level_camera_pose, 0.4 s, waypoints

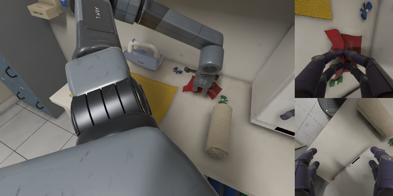R 494 406 201, 0 100 0, -32 0 95, 151, tips 22 -87 176, 22 87 176, -22 87 176, -22 -87 176. L 281 549 567, 21 88 43, 39 -48 79, 0, tips 22 8 176, 22 -10 177, -22 -10 176, -22 8 177. Head 71 49. Camera 603, 0 75 66, 100 0 0
R624601300500600500468500595151t500500500i500500500m500500500r500500500 L570637392521588543539452579000t500500500i500500500m500500500r500500500 E500500

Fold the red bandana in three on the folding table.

L570637391523584548538446576000t500476486i500536479m500535479r500465479
